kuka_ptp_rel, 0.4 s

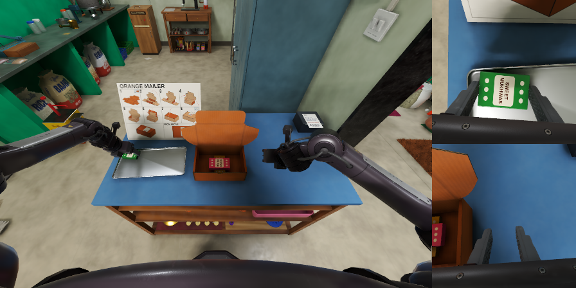R joints 33 57 -41 121 -69 -52 123, 509 -227 950, 60 -3 -80, -3 -100 2, 35. L joints 78 54 -108 62 -43 3 98, 613 439 827, 33 -2 -94, -8 -100 0, 75. Torso joints 768. Base. Head 0 50. Camera 133 1 1475, 64 0 -77, 0 -100 0

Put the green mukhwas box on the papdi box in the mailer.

R: PTP_REL {A1 -0.45, A2 0.20, A3 -0.25, A4 -0.10, A5 1.22, A6 -0.16, A7 -0.85}
L: PTP_REL {A1 8.09, A2 5.06, A3 1.11, A4 9.11, A5 -8.21, A6 -2.42, A7 1.80}
L: GRIP(71.7)
SET_torso({t1 3.1})
